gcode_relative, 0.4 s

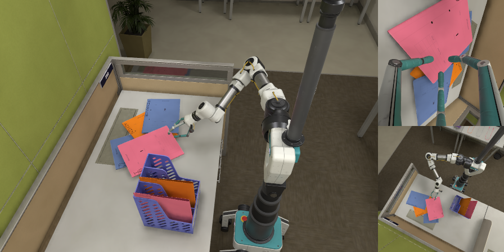R 586 -318 133, 70 8 -71, 68 -35 64, 40, tips 0 -26 199, 22 13 200, -23 13 200. Base. Camera 241 786 1452, 14 -66 -74, -99 -17 -4

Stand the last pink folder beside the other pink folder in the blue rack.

G91 G1 X-28.7 Y-16.5 Z-40.8 A-13.5 B-6.3 C11.2 S39.8
